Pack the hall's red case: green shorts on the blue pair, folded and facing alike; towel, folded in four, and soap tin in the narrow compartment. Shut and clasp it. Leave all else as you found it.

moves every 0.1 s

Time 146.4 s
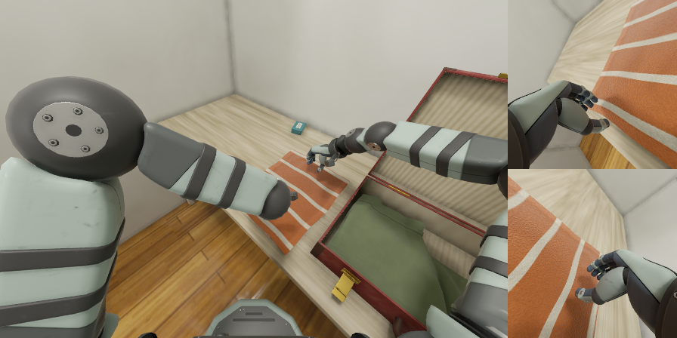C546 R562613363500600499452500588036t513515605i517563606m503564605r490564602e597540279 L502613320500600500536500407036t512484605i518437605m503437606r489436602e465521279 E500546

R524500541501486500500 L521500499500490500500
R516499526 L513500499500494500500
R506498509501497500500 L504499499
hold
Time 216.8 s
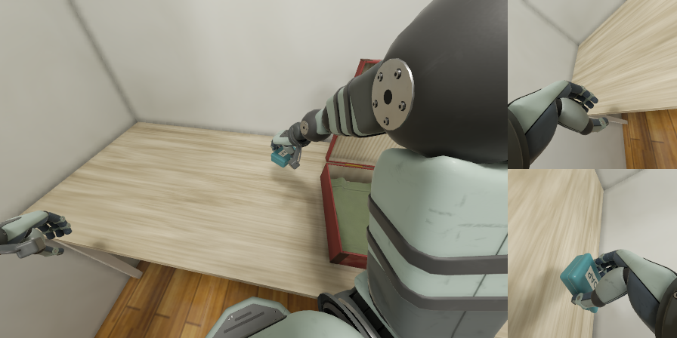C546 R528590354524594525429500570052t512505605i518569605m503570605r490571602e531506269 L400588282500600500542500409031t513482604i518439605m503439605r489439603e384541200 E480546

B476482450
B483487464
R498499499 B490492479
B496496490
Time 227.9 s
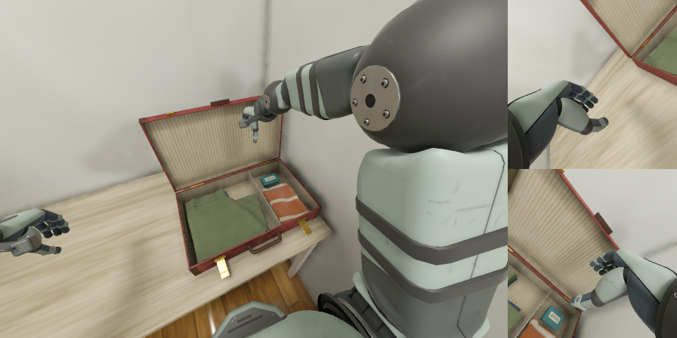C546 R499576366493598516458483589066t513500605i517578605m504578605r490578602e530508273 L400587282500600500542500409031t513482604i518439605m503439605r489439603e385542200 E480546

R501478500e500479502 L502478499e500478501
R502480499e499479502 L502479499e500478501
R502484499e498480503 L502483499e499480501
R502489499e499485503 L501488500e499485501
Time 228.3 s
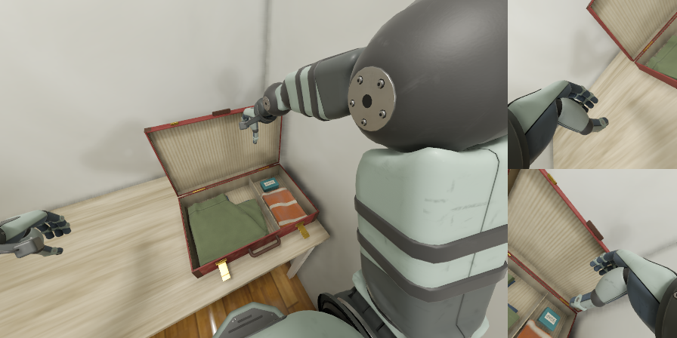C546 R499578366493598516458483589066t513500605i517578605m504578605r490578602e530509273 L401588282500600500542500409031t513482604i518439605m503439605r489439603e384542200 E480546

R501494499e499493503 L501494500
hold
hold
hold
hold
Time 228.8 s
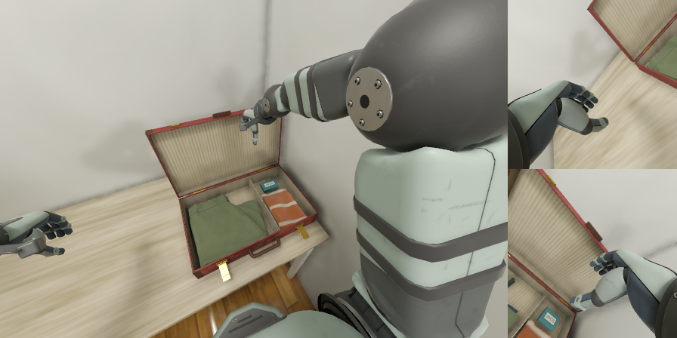C546 R499578366493598516458483589066t513500605i517578605m504578605r490578602e530508274 L400589282500600500542500409031t513482604i518439605m503439605r489439603e384541200 E480546

R492491508t500502500i500497500m500497500r500498500
R482483517t500506500i500494500m500494500r500494500
R476478522t500509500i500491500m500491500r500491500
R476479522t500511500i500489500m500489500r500489500
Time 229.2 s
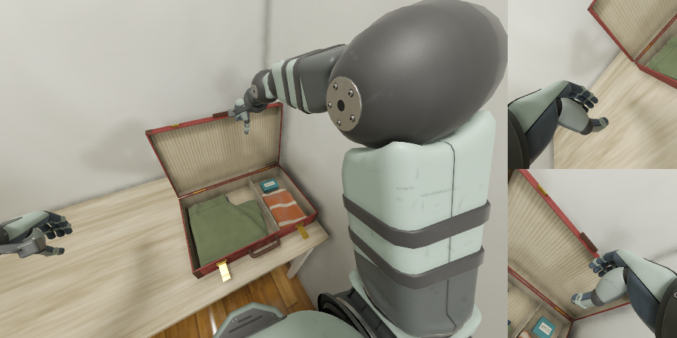C546 R492573372493599516458483589056t513505605i517573605m504573605r490573602e528510277 L400589282500600500542500409031t513482604i518439605m503439605r489439603e384541200 E480546

R477478521501501501500t500511500i500490500m500489500r500490500
R478480521t500503500i500498500m500499500r500495500
R477488526t500499500i500499500m500499500r500499500
R476498532500500500500t500501500i500498500m500498500r500498500
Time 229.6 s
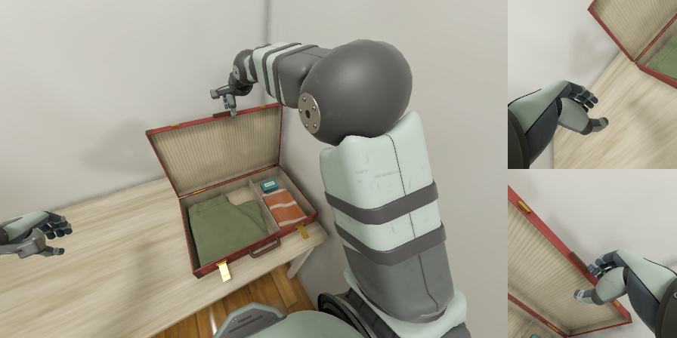C546 R481566383492598516459482589042t513511605i517566605m504566606r490565602e525516286 L401589282500600500542500409031t513482604i518439605m503439605r489439603e384541201 E480546

R475504536t500504500
R477504535i500497500
R486502522t500507499i500496499m500498499
Rt500501500i500499500m500499500
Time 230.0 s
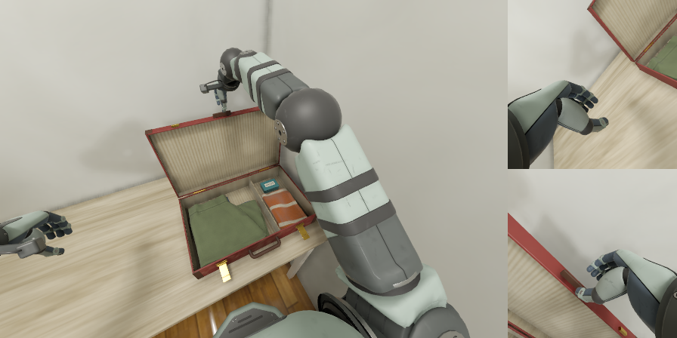C546 R473568394493599515459484589034t513516605i517562605m504563605r490563602e522530299 L401589282500600500542500409031t513482604i518439605m503439605r489439603e385541199 E480546

hold
hold
hold
Rm500501500
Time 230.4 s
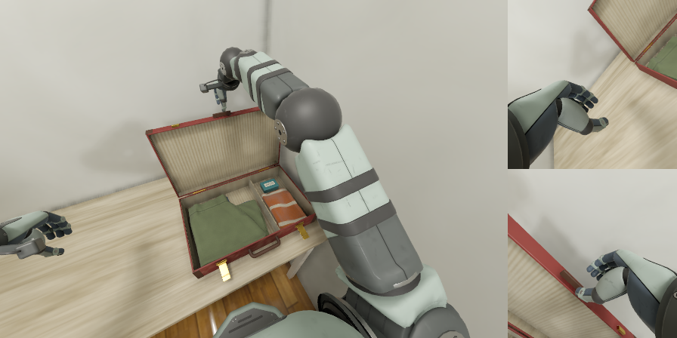C546 R472567394492598516459482589034t513516605i517562605m504562605r490563602e521530300 L401589282500600500542500409031t513482604i518439605m503439605r489439603e384541200 E480546

hold
R502500501
hold
hold
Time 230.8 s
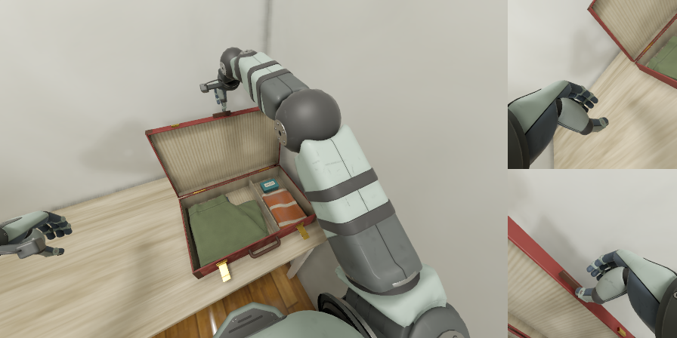C546 R472568395492598516459482589034t513516605i517562605m504563605r490563602e521531300 L401589282500600500542500409031t513482604i518439605m503439605r489439603e385541200 E480546

hold
hold
R500508502498500499500t500504500i500496500m500496500r500496500
R499516504496500498500i500498500m500499500
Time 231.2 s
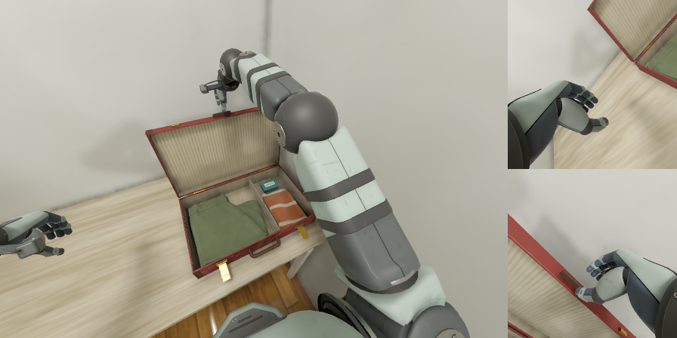C546 R472569395493599515458483589033t513516605i517562605m504563605r490562602e521532301 L401589282500600500542500409031t513482604i518439605m503439605r489439603e385541200 E480546

R500517503496500498500t500510498i500495499m500497499
R501511501t500502500i500499500m500498500
R502507498t500504499i500497499m500498499
R502507497500500500500t500497500i500500501m500499500
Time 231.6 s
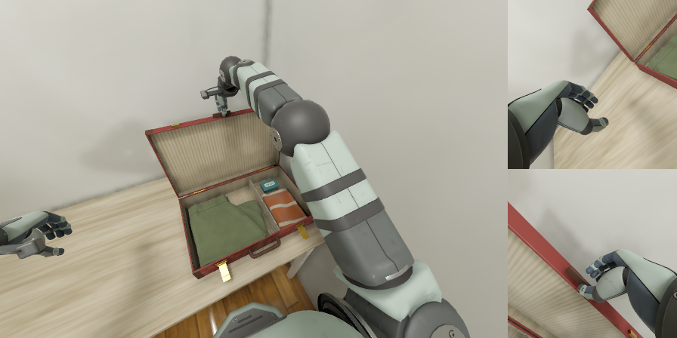C546 R472575396495599511458487590024t513522604i517558605m504559605r490559602e521536303 L401589282500600500542500409031t513482604i518439605m503439605r489439603e385541200 E480546

Rt500498500
hold
R502501499t500498501
Rt500498501
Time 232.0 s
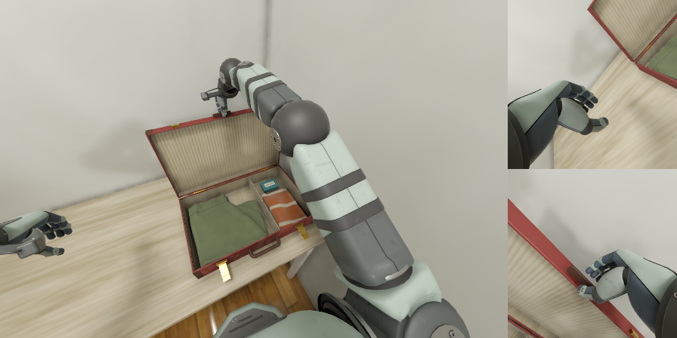C546 R472575396495599511458488590025t513521604i517558606m504559605r490559602e520536304 L401589282500600500542500409031t513482604i518439605m503439605r489439603e385541200 E480546

hold
Rt500500501i500496499m500499500r500498500
R502502499t500504500i500493499m500496500r500494500
R501503499t500505500
Rt500506500i500495500m500496500r500494500
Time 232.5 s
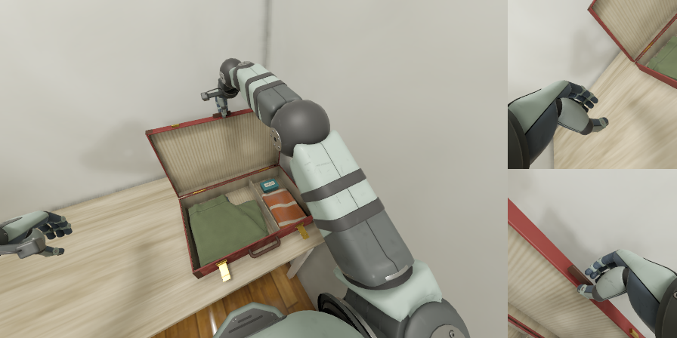C546 R472575396495599511458488590021t513522605i517554605m504557605r490556603e520536304 L401589282500600500542500409031t513482604i518439605m503439605r489439603e385541200 E480546

Ri500496500m500496500r500494500
Rt500506499i500496500m500496500r500494500
Rt500507499i500495500m500496500r500494500
Rt500507499i500496500m500496500r500494500
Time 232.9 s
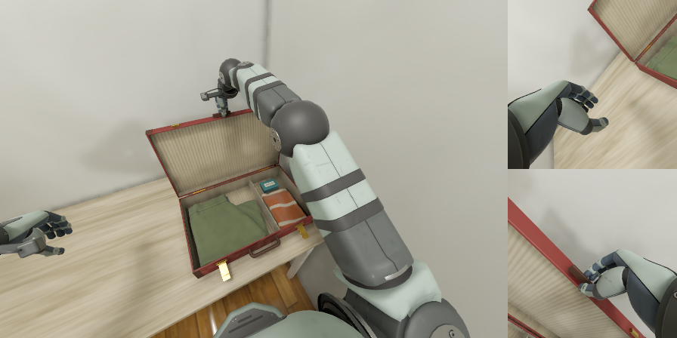C546 R471575396495599511458488590013t512525605i517548605m504552605r490548603e520536304 L400589282500600500542500409031t513482604i518439605m503439605r489439603e384541201 E480546

Rt501502499i500495500m500496500r500494500
Ri500495500m500496500
Rm500495500r500499499
Rm500495500
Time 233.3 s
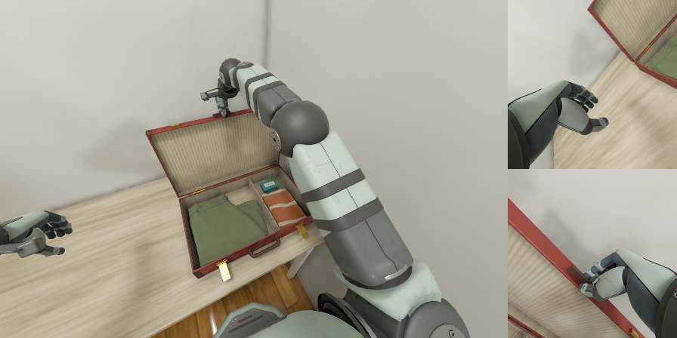C546 R471575396495599511458488590009t512524605i517543606m504547605r489544603e520536304 L400589282500600500542500409031t513482604i518439605m503439605r489439603e384541201 E480546

R502503500t500502500m500495500
Rt501504500i500497499m499500500r500499500
Rt501509498i500494498m500500499r500499499
Rt502515496i499492497m500499498r500498499
Rt502516495i499491496r500497499
Rt502517495i499490496m500497499r500498499
hold
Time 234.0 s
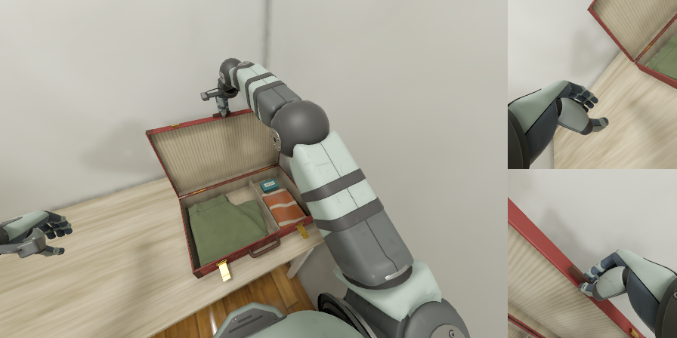C546 R472575396495599511458488590006t512525605i518542606m503544604r489544602e520536304 L401589282500600500542500409031t513482604i518439605m503439605r489439603e385541201 E480546

R502503500r501497499
R503502496r501498499
R505502492502500501500
R507501486503500501500
